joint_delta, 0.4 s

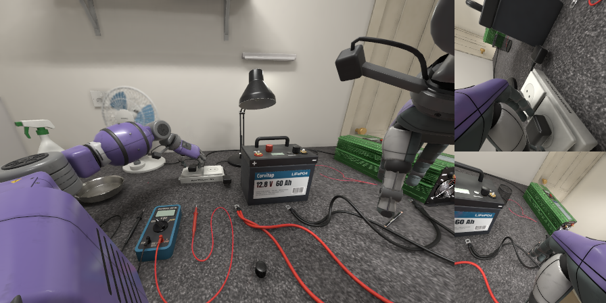R joints 136 12 -62 100 69 -115 78, 483 38 230, 0 0 -100, 100 0 0, 96, tips 15 -12 123, 21 106 124, 4 106 125, -13 107 122. L joints -45 88 87 77 101 -56 -66, 495 621 66, 28 43 -86, -80 59 4, 49, tips 15 -15 124, 21 -79 125, 4 -79 125, -12 -79 122. Torso joints 338. Base. Head 46 20. Camera 176 67 359, 66 67 -34, 72 -70 0

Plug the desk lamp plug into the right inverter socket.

Rt500500500i500500500m500500500r500500500 L544508516571467470584500t500500500i500500500m500500500r500500500 B500500500
